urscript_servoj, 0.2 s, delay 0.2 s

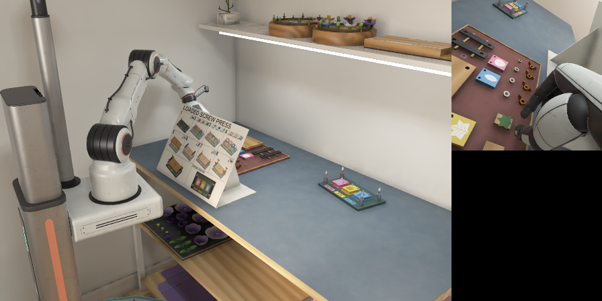R joints -44 51 67 -63 105 112, 596 341 59, 11 -1 -99, -1 -100 1, 3, tips 21 49 176, 23 84 178, 9 62 106, -14 57 94, -30 56 85. Torso joints 516. Base. Camera -298 -1318 799, 47 79 -38, 86 -52 -1
servoj([-0.7746, 0.8979, 1.1685, -1.0986, 1.8398, 1.9570])
rq_move(250)
set_thumb([0.021, 0.049, 0.176])
set_index([0.023, 0.084, 0.178])
set_middle([0.009, 0.062, 0.106])
set_ring([-0.014, 0.057, 0.094])
set_little([-0.030, 0.056, 0.085])
set_torso([0.516])
set_base([0.000, 0.000, 0.0000])

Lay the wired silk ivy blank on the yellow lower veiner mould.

servoj([-0.7724, 0.9057, 1.1782, -1.0791, 1.8077, 1.9756])
set_index([0.022, 0.084, 0.178])
set_little([-0.031, 0.056, 0.084])
set_base([0.000, 0.000, 0.0003])
